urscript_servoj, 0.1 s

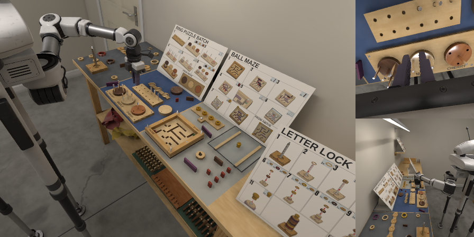R joints -72 106 85 123 73 86 128, 627 56 106, -2 1 -100, 0 -100 -1, 17. Torso joints 612. Base. Camera 181 -800 696, 49 57 -66, 78 -63 4
servoj([-1.2525, 1.8581, 1.4754, 2.1507, 1.2671, 1.5079, 2.2393])
rq_move(216)
set_torso([0.612])
set_base([0.000, 0.000, 0.0000])

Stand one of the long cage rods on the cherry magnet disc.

servoj([-1.1170, 1.8464, 1.5194, 2.0020, 1.2945, 1.5073, 2.2652])
set_base([0.000, 0.000, 0.0001])
